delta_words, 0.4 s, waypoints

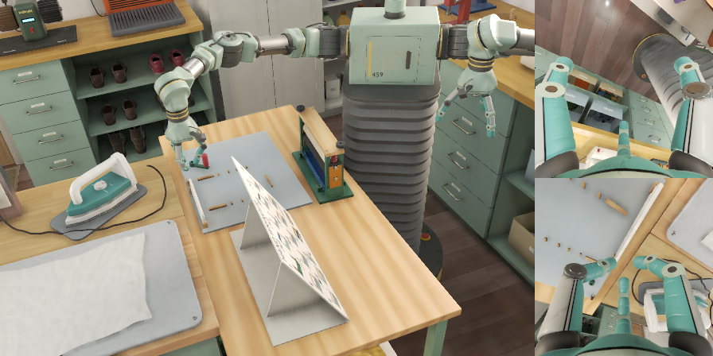R -305 816 1218, 0 100 1, -95 0 -31, 30, tips 0 -21 147, 21 12 147, -21 12 146. L 489 724 1191, 0 100 1, -98 0 20, 142, tips 0 82 147, 71 -41 147, -71 -41 147. Base. Camera 1875, -5 59 80, 100 9 0

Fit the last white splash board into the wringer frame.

R left 2 up 2 away 6 tipaway 0 open 1t500500500i500501500m500500500 L left 1 up 3 away 6 tipaway 0 B531517505
